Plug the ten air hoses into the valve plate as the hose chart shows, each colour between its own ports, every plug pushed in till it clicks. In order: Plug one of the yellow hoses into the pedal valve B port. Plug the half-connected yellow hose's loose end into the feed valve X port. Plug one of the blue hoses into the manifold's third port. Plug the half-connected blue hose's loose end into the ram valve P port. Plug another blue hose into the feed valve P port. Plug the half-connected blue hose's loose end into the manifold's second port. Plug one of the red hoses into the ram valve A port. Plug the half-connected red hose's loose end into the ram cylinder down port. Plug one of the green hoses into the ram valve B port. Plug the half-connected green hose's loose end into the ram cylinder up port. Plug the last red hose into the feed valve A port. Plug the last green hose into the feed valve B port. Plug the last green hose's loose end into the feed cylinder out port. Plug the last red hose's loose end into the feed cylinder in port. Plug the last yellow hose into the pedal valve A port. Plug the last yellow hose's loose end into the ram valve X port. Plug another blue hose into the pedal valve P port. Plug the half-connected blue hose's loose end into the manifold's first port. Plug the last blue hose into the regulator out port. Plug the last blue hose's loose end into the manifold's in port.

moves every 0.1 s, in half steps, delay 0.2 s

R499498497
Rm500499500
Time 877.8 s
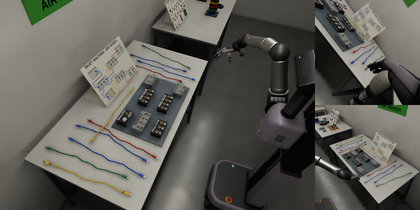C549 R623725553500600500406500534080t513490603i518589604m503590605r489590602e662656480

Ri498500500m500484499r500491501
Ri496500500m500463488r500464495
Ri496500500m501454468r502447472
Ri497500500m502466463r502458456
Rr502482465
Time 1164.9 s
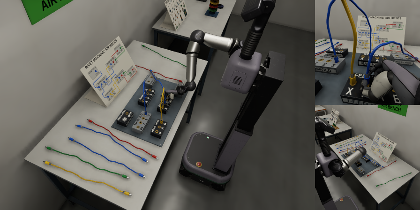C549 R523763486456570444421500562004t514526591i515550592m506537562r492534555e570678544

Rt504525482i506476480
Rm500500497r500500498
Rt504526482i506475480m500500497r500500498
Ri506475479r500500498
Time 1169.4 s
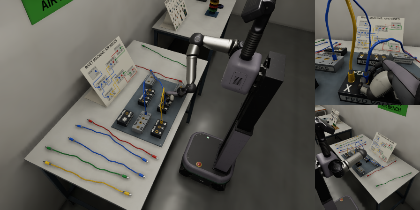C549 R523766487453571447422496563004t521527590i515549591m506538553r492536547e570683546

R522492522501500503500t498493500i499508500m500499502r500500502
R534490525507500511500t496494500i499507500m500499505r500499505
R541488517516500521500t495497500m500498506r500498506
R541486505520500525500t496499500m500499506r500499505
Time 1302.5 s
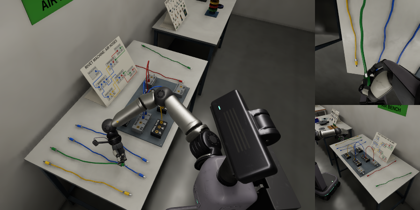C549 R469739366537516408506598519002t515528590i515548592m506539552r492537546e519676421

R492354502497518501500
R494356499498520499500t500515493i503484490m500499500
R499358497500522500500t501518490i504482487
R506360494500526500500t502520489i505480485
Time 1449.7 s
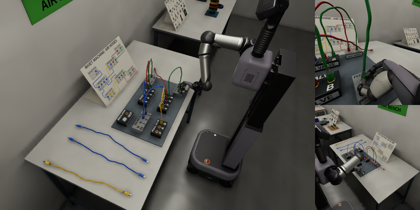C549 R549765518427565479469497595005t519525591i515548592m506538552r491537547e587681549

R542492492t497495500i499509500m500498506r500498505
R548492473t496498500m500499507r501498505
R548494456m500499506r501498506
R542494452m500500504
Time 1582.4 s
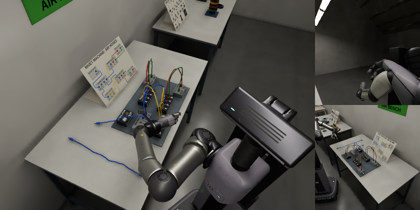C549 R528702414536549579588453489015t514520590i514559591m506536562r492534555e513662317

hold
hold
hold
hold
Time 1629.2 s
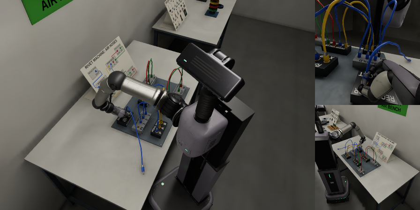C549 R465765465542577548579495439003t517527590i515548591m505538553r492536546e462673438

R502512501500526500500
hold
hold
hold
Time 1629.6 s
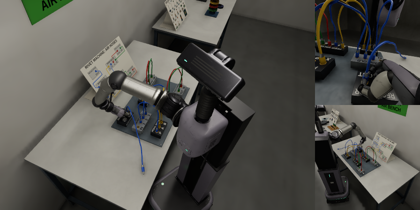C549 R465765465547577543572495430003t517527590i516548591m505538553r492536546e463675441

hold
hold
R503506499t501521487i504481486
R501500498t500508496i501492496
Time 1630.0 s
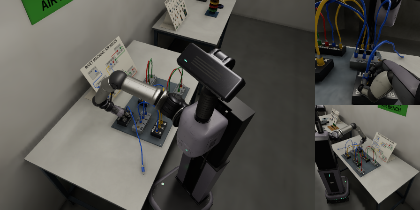C549 R465765465548577543571495429003t517527590i516548591m505538553r492536546e463675442

R500498500t500499500i500501500
R499496497500500500500t500498500i500502500
R491494488t500496500i500503500e495500488
R481490477498500499500t500495500i500504500e493504484
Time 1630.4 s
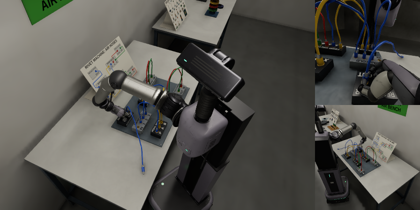C549 R465765465548577542570495429004t517526590i515549592m505538553r492536546e463674442

R473488471492500491500t499494500i499509500m500499504r500499504
R473486471482500483500t498496500m500500505
R479486476476500477500t498498500m500500505r500499504
R486488485476500477500t498500500m500500505r500499505
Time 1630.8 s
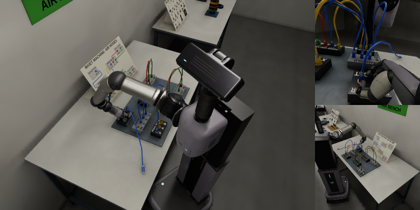C549 R462764461549577540570492429014t517520590i515556592m505537555r492535549e462676440

R493492492m500499504
Rm500499503r500499503
Rr500500502
R503498499498500499500
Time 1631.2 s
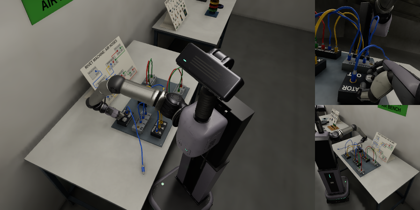C549 R459762459558575532569476431016t514519590i514559592m505537561r492534554e462682441

hold
R501498498
R501498498
R501490494503498499500
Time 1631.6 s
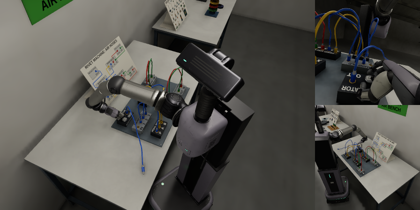C549 R460762459559575531568474432016t514519590i514559592m505536562r492534555e462682441

R503472488507492500500
R505462468508482502500
R506458441509472508500
R512470416505464512500
R515488398497462517500
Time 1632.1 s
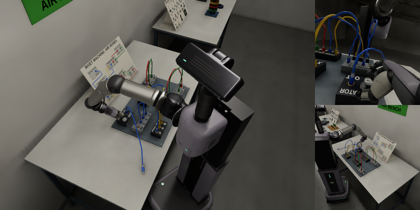C549 R460758456556574536572477435016t514519590i514559592m505536562r492534555e461675436

R521504388484464519500
R525514385475466520500
R530518385467470520500
R533520387463474520500e510466478
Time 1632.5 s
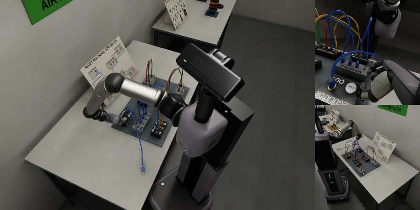C549 R461757440540580545586483453016t514519590i514559592m505536562r492534555e462665427

R537518389459476518500
R540516391458478517500
R542512395454478515500
R546508397453480514500
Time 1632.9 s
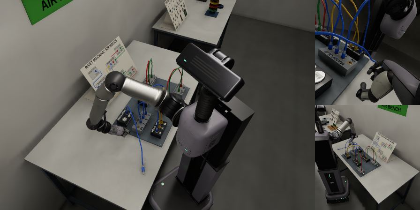C549 R467761418523593530595485473016t514519590i514559592m505536562r492534555e464660424

R548504401451480513500
R552500403451480513500
R556496408449480512500
R560492412449480512500
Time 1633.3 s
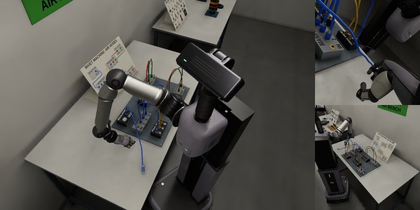C549 R474763401513599505599488488016t514519590i514559592m505536562r492534555e465658426

R563490419447480511500
R566488427448480509500
R562488437451482509500e501526547
R558490448457484507500e499532546
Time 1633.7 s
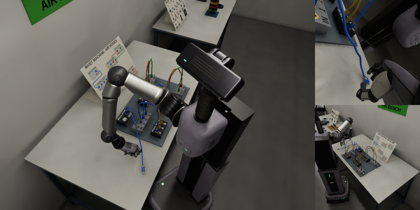C549 R484761386508597478600493503016t514519590i514559592m505536562r492534555e466658431

R551494460464486507500e497538545
R543502470472488504500e494538534
R531504479482492503500e494530522
R519504488490496501500e497518510
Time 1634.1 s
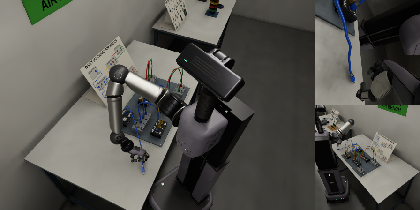C549 R493760378507590457599499513016t514519590i514559592m505536562r492534555e465664438

hold
hold
hold
hold
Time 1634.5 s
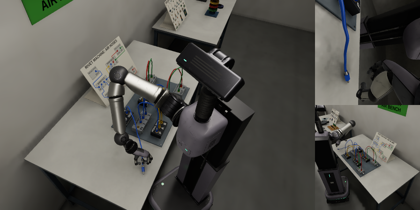C549 R495761376507588453599500515016t514519590i514559592m505536562r492534555e465666439

R500522500498498499500e492524502
R499544497497496501500e484546495
R498560496e480560491
R496560495497496501500e482558492
R498554496e487554499
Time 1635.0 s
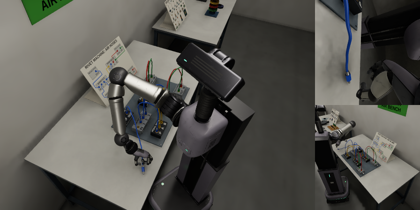C549 R495766376508588453599500517016t514519590i514559592m505536562r492534555e463671439

R501546498e490544494
R502538501
R502528501
R503516499
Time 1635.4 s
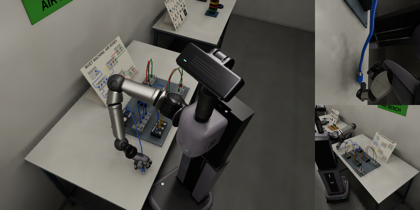C549 R494774376509587452598500518016t514519590i514559592m505536562r492534555e461679437

R501508498
R501502498
hold
hold
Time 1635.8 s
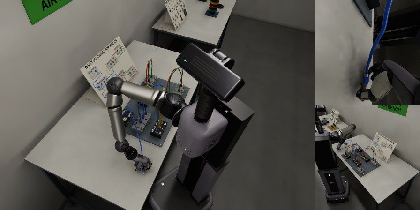C549 R494777376508587452598500518016t514519590i514559592m505536562r492534555e460681437

R501496498t500505500i500495500
R501494498
Ri500495500
Rt500502500i500495500
Ri501495500
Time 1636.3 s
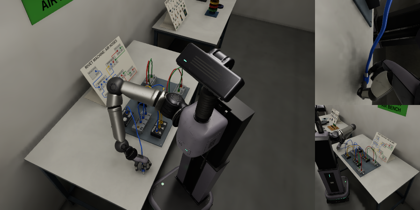C549 R494776376508587452598500518008t514524590i515554592m505536562r492534555e460680437

Rt500502500i501495500
Rt500503500i501495500
Rt500501500i500499500
Rt501509496i502490494m500500499r500500499
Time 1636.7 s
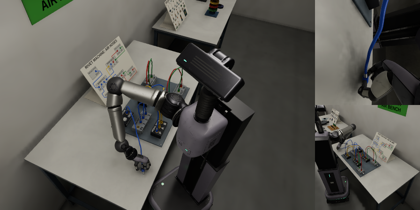C549 R494776376508587452598500518005t514525591i515549592m505536562r492534555e460680437

Rt503519489i504482486m500500498r500500497
Rt504526482i505477479m500500497
Rt503524483i504479482m500500497r500500498
Rt502522486i504480486m500500497r500500498
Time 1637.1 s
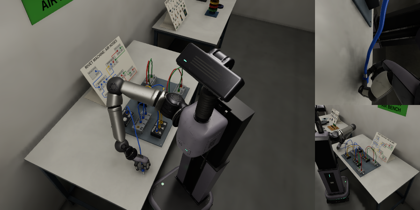C549 R494776376508587452598500518003t515526591i516548591m505536560r492534553e460680437

Rt502518489i503483489m500500497r500500498
Rt501513492i502487492r500500498
Rm500500497r500500498
Rr500500498
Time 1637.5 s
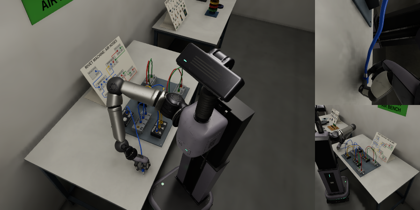C549 R494776376508587452598500518002t515527591i516548592m506536556r492534550e460680437

hold
R503494499m500501498r500501498
R503478499
R502454501
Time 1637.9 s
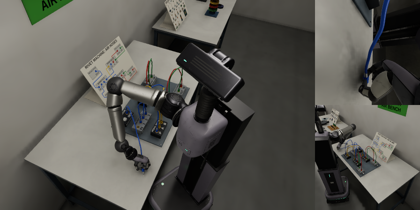C549 R494776376508587452598500518003t515527590i517548592m506537554r492534549e460680437

R497428505507502500500
R490408513519504499500r500501499
R481406524533506499500t502515492i502486491
R473416535543510497500t502517490i502483489
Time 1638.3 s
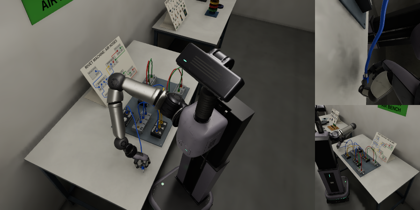C549 R493766377508589455599499516003t515527590i517548592m506537553r492535547e463673441

R468432544549514499500t502520488i503481487
R465444552553518501500t503523485i505479484
R466456559555518502500t503525483i505477481
R468464563556518503500t504527480i506476478
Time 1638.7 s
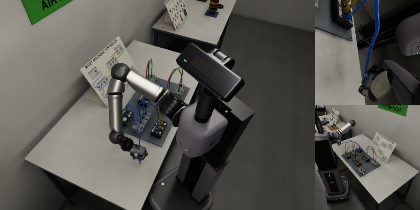C549 R488754384506597479600495509003t515527591i516548592m506537553r492536547e468660441

R471474566556516503500
R473482570558516504500
R477490575559514502500
R481494577560512500500t504525481i506477480
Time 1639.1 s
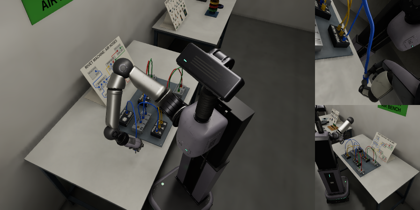C549 R483749397504599510600496497003t515527591i515548592m506537553r492536547e471652436

R487498578559510497500t503523483i505478482
R491500578558508496500
R496502579557508494500
R500502579557508494500
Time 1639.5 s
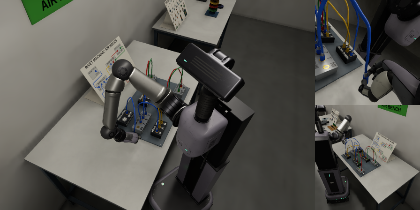C549 R480749411507590542599497489003t516527591i516548592m506537553r492536547e471649428

R505502579558510492500
R510502575556510491500
R514508568551510492500
R512514558544508496500
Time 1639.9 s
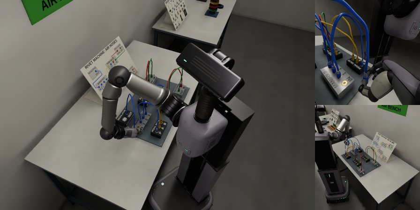C549 R481749425514572568598497483003t516527591i516548592m506537553r492536547e468652419

R512524546532506498500
R510530531519504499500
R506524517509502501500
R505512507
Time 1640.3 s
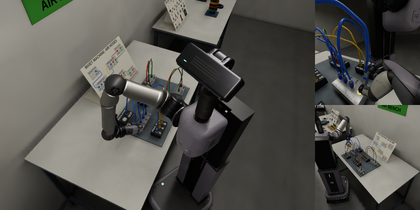C549 R483752434519556581598499478003t516527591i516548592m506537553r492536547e464659414

hold
hold
hold
R502500501
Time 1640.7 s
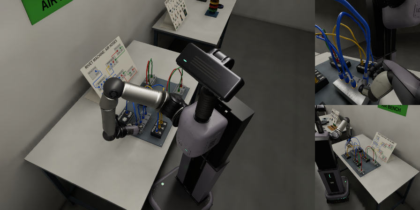C549 R483753435519555582598500478003t516527591i516548592m506537553r492536547e463660414

R504506509491500499500
R507514520483500502500
R508522526478500501500
R508526526477500503500
R506524517
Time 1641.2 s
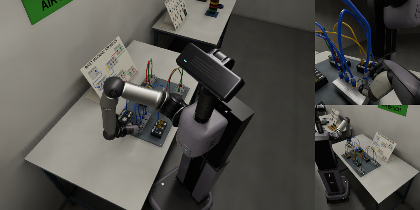C549 R483755437518559579598499478003t516527591i516548592m506537553r492536547e463660418

R503520506490500501500
R502516501
R501512498
R503508499500500500500
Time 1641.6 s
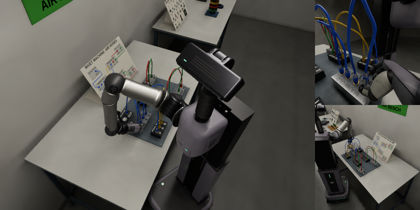C549 R484759440518566573598498478003t516527591i516548592m506537553r492536547e463661421

hold
R501504498
hold
R500506500
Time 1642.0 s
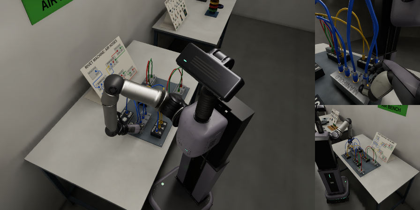C549 R484761440518566573598497478003t516527591i516548592m506537553r492536547e462663421

R502506501
hold
Rt501521485i504480485
Rt502523482i505478482
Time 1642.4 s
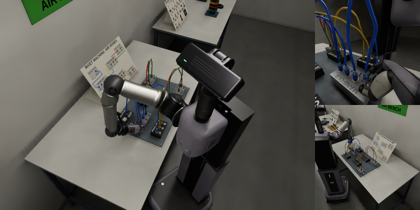C549 R484762440518566573598497478003t516527591i516548592m506537553r492536547e462664421

Rt502526480i505476479
Rt503526479i506476478
hold
R502504501
